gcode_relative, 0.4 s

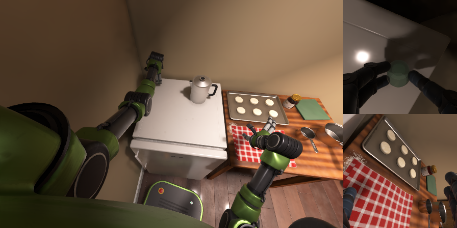R 542 -290 968, 84 -19 -51, 36 -51 78, 126, tips 0 -75 146, 12 74 147, -12 74 147. L 796 363 881, 0 0 -100, 89 46 0, 25, tips 0 21 145, 12 -22 147, -12 -21 146. Base. Camera 102 23 1577, 52 18 -83, 32 -95 0

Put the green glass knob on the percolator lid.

T2 G91 G1 X-5.5 Y-29.7 Z67.9 A0.0 B-0.2 C10.0 S10.5
